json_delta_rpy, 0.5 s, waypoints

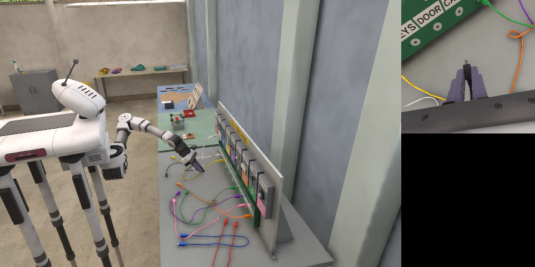R 701 -14 103, 54 -36 -76, -55 -84 0, 13. Base. Camera 375 -1157 879, 26 87 -42, 95 -30 -4

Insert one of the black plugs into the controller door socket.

{"arm": {"position": {"x": 89.2, "y": -21.6, "z": -25.9}, "rotation": {"roll": 0.1, "pitch": -0.6, "yaw": 24.2}, "grip": 0.00}, "base": {"forward": 0.2, "left": 0.0, "turn_left": 0.0}}
